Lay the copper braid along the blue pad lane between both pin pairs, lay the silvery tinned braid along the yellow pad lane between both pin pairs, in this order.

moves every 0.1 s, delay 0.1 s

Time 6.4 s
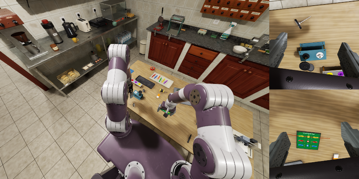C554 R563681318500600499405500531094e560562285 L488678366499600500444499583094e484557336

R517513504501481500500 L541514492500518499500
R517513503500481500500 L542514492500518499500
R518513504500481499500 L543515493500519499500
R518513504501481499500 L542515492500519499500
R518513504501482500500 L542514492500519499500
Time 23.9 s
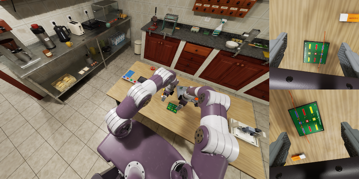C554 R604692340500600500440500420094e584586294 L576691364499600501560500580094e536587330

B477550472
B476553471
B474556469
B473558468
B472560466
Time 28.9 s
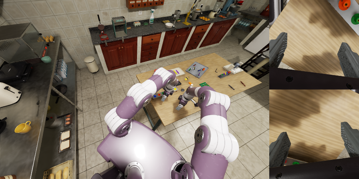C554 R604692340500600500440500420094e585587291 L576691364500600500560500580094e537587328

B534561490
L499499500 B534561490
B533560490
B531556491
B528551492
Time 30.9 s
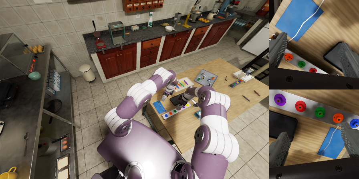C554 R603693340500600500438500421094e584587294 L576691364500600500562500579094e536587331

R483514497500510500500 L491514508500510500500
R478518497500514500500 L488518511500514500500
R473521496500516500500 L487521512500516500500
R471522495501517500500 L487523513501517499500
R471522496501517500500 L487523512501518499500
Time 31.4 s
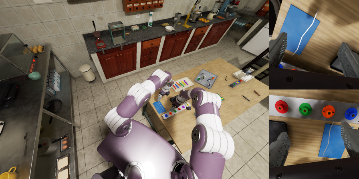C554 R592703338500600500421500439094e578591296 L571701370500600500579500561094e535595335

R471522496500516501500 L488522511500517500500
R474519497500514501500 L491519509500514500500
R478515498501512500500 L493515508501512500500
R485511498500508500500 L495510505501509500500
R490506498500505501500 L497506502501505500500
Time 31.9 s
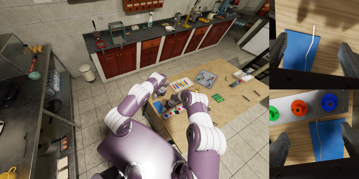C554 R580712337501600500409500459094e572596299 L566711375500600500592500540094e533604339

L498503500
R498500499
L500499499500500500500
hold
hold
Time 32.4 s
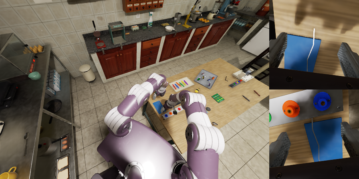C554 R578714337500600500408499462094e571598299 L566712376500600500593500537094e533605339

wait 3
L499498498
hold
hold
L500499499
hold
R500502499500500499479 L500502499500500500479
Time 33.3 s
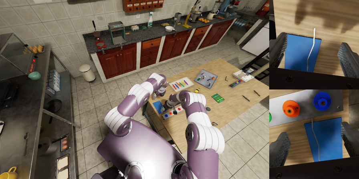C554 R578714337500600500408499462094e571598299 L566712375500600500593500538094e533605339

R501508499 L500508499
R501513499500500500474 L500513499500500500468
R502515499 L500515499
R502516499501500500476 L499516499500500500476
R501516498 L500517499
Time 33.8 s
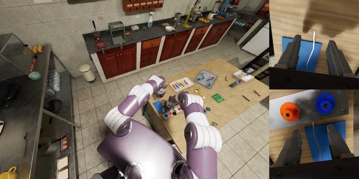C554 R579719337500600499408500462033e571602300 L566718375500600500593501537033e533610339

R501515499501500500491 L500517499501500499491
R501514499 L500515499
R500511499500500500500 L499512499
R500506499 L499507499
R500502499 L500503499
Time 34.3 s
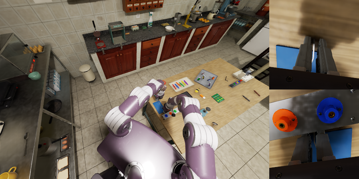C554 R580727337500600500408500462014e572611300 L566726375500600500593500537014e532620339

hold
hold
hold
R500500499
R500500499500500500486 L499499499500500500486
hold
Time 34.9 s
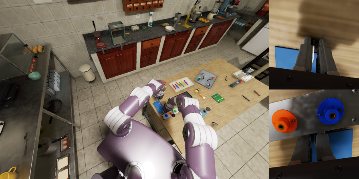C554 R580728337500600500408500462013e572611301 L566727376500600500593500537012e533620339

hold
R499500499
hold
hold
R499495500 L499492499
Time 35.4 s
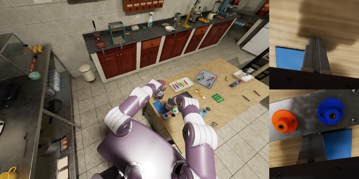C554 R580728337500600500408500462000e572611301 L566727376500600500593500537000e532620339

R498489501 L499486501
R496481507 L497480506
R495475511 L495475510
R496467509 L496466508
R498460503 L498459503
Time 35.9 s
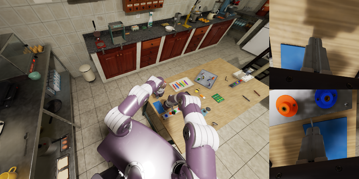C554 R578719341500600500408500462000e570606301 L565718379501600500593499538000e532613341

R499455500 L500455499
R500455498 L500455498
R500460498 L500460498
R500468499 L500467499
R500477499 L500477499
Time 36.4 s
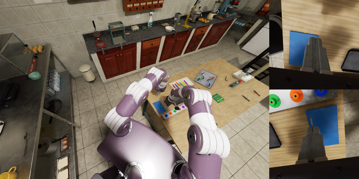C554 R578696342500600500408500462000e569585297 L565695379501600501593499538000e530592340

R500485500 L500485499
R500493499 L500492499
hold
R500499498
hold
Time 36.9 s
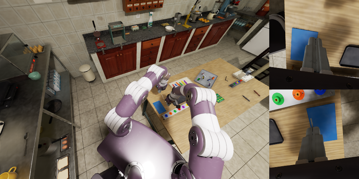C554 R578693341500600500408500462000e569582296 L565691379500600500593500537000e529589339

hold
R500499499
hold
hold
hold
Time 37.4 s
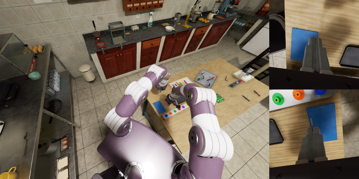C554 R578693341500600500408500462000e569582296 L565691379500600500593500537000e529589339

hold
hold
B499498500
B496492501
B492483502
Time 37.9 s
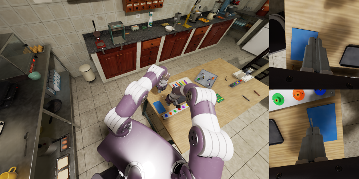C554 R578693341500600500408500462000e569582296 L565691379500600500593500537000e529589338

B487474503
B482465503
B478457504
B474450505
B472445506
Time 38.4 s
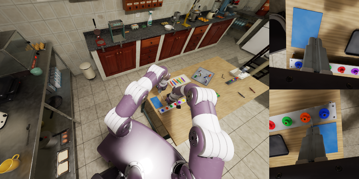C554 R578693341500600500408500462000e569582295 L565691378500600500593500537000e530589338

B470441506
B469439506
B469438506
B470439506
B471442506
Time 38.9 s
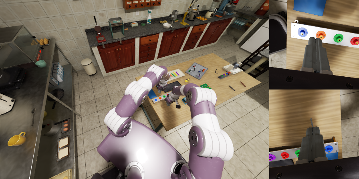C554 R578692341500600500408500462000e568582299 L565691379500600500593500537000e528589342

B472445506
B475451505
B479458504
B482465503
B487474503
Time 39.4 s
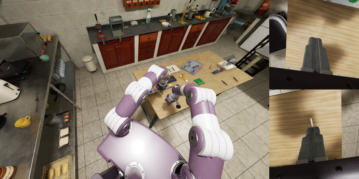C554 R578692342500600500408500462000e569583297 L564691380500600500593500537000e529589340

B492484502
B497493501
B500497501
B503495503
L499499499 B505491505
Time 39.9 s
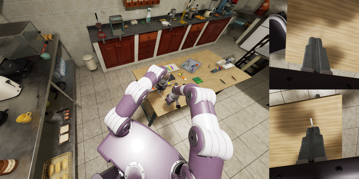C554 R578693341500600500408500462000e570583296 L565691379500600500593500538000e530589338

B507487508
B509482510
B511478512
B513475515
B515471517
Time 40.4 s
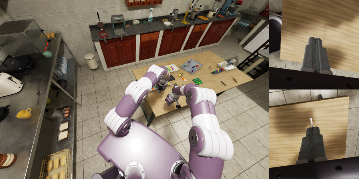C554 R578692342500600500408500462000e568582296 L565691379500600500593500537000e529589339

B517467519
B519464521
B521461523
B522457525
B524454526
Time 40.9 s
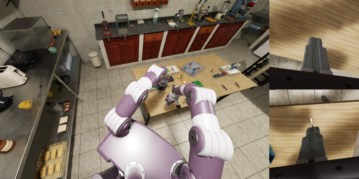C554 R578693341500600500408500462000e570582296 L565691379500600500593500537000e530589339

B526451528
B527448530
B529446531
B530444532
B531442534
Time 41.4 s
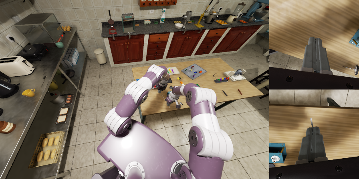C554 R578692342500600500408500462000e567583296 L565691379500600500593500537000e527589339

B532439536
B534437537
B535436537
B535435538
B536434539
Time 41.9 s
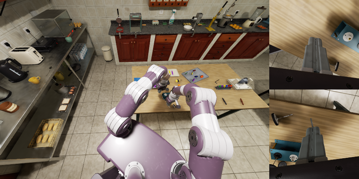C554 R578693342500600500408500462000e569583296 L565691379500600500593500537000e529589339

B537432539
B537432539
B537431540
B537432540
B537432540
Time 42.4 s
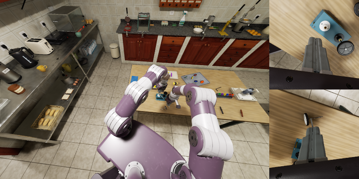C554 R578693342500600500408500462000e569582296 L564691379500600500593500537000e529589339

B537432540
B537432539
B536432539
B536434539
B535436538
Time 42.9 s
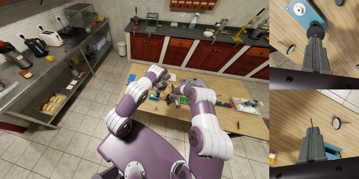C554 R578693342500600500408500462000e569582296 L564691379500600500593500537000e529589339

B534437537
B533438536
B533439535
B531442534
B530444533
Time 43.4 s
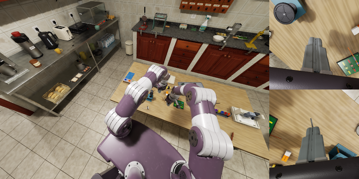C554 R578693342500600500408500462000e569582296 L564691379500600500593500537000e529589339

B528447531
B527449529
B526452528
B524455526
B522457524
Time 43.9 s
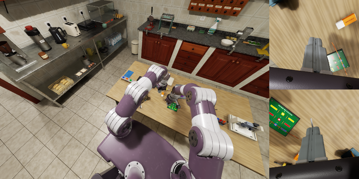C554 R578693341500600500408500462000e569582296 L564691379500600500593500537000e529589339

B520461523
B518465521
B516468518
B515472516
B513476514
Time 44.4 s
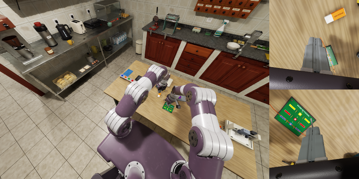C554 R578693341500600500408500462000e569582296 L564691379500600500593500537000e529589339

B511479512
B508483510
B506487507
B504491505
hold
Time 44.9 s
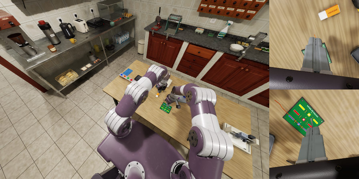C554 R578693341500600500408500462000e568582296 L564691379500600500593500537000e528589339

hold
hold
hold
hold
hold
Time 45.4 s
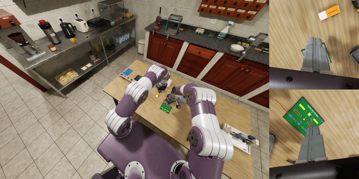C554 R578693341500600500408500462000e569582296 L565691379500600500593500537000e529589339

hold
hold
hold
hold
hold
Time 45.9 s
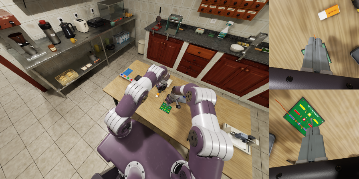C554 R578693341500600500408500462000e569582296 L564691379500600500593500537000e529589339

hold
hold
R503502497500497500500 L500502495500497500500
R507506495500494500500 L500505491500494500500
R513510492500490500500 L500510486500490500500
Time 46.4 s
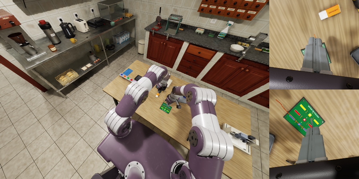C554 R579694341500600500409500458000e570583296 L565692377500600500591500541000e530589338

R517514490500487500500 L501514481500486500500
R520517490500484500500 L501517478500484500500
R521519490500483499500 L502518476500483500500
R521521490501483499500 L502520475500483500500
R519523490501483499500 L502522475500483500500
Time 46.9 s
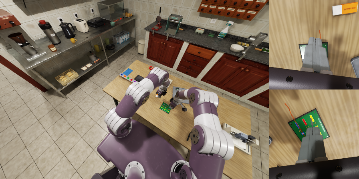C554 R589704336500600500425500434000e577590296 L565702367500600500576500565000e533592335

R518526491500484499500 L502526476500483500500
R517529492500485499500 L502530477500485500500
R511530495500490500500 L501531484500490500500
R506529497501495500500 L500528493
R501522499 L499521498500499499500
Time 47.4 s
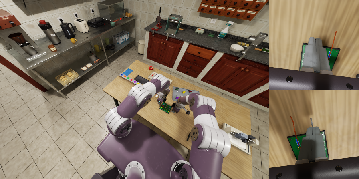C554 R596717333499600499441499419000e582601297 L566716358500600500560500580000e536600332

R499514499 L499514499
R499505499 L499506499
L500501499501500500500
hold
hold
